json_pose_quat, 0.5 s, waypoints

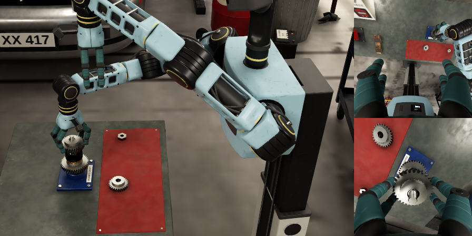R 585 -227 151, 0 0 -100, 91 42 0, 67, tips 19 -41 131, 19 42 131, -19 41 131, -19 -40 131. L 494 -20 557, 0 0 -100, 0 -100 0, 112, tips 19 66 131, 19 -66 131, -19 -66 131, -19 66 131. Base. Camera 483 1188 1278, -14 -79 -59, -99 16 3
{"right": {"position": [0.585, -0.227, 0.151], "rotation": [0.001, 0.540, 0.841, -0.001], "gripper": 0.067, "thumb": [0.019, -0.041, 0.131], "index": [0.019, 0.042, 0.131], "middle": [-0.019, 0.041, 0.131], "ring": [-0.019, -0.040, 0.131]}, "left": {"position": [0.494, -0.020, 0.557], "rotation": [0.001, -1.000, 0.000, 0.001], "gripper": 0.112, "thumb": [0.019, 0.066, 0.131], "index": [0.019, -0.066, 0.131], "middle": [-0.019, -0.066, 0.131], "ring": [-0.019, 0.066, 0.131]}, "base": [0.000, 0.000, 0.000]}

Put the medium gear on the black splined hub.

{"right": {"position": [0.584, -0.228, 0.141], "gripper": 0.052, "thumb": [0.018, -0.018, 0.128], "index": [0.021, 0.003, 0.122], "middle": [-0.017, 0.003, 0.122], "ring": [-0.017, -0.002, 0.121]}, "left": {"position": [0.494, -0.019, 0.557], "rotation": [0.000, -1.000, 0.000, 0.000]}}
